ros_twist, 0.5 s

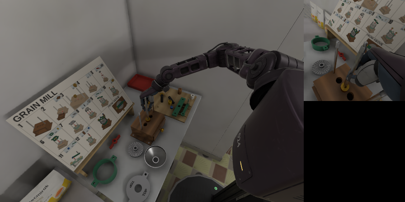R 443 -248 169, -8 40 -91, 97 25 3, 2, tips 13 28 105, 13 48 106, 5 38 53, -9 36 47, -18 35 43. Base. Camera 262 182 742, 22 -63 -74, -96 -29 -4

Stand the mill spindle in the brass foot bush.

twist: {linear: {x: 0.001, y: 0.000, z: -0.021}, angular: {x: 0.00, y: 0.00, z: 0.00}}
gripper: {position: 0.000}
thumb: {thumb_x: 0.000, thumb_y: 0.000, thumb_z: 0.000}
index: {index_x: 0.000, index_y: 0.000, index_z: 0.000}
middle: {middle_x: 0.000, middle_y: 0.000, middle_z: 0.000}
ring: {ring_x: 0.000, ring_y: 0.000, ring_z: 0.000}
little: {little_x: 0.000, little_y: 0.000, little_z: 0.000}
cmd_vel: {linear: {x: 0.000, y: 0.000}, angular: {z: 0.000}}
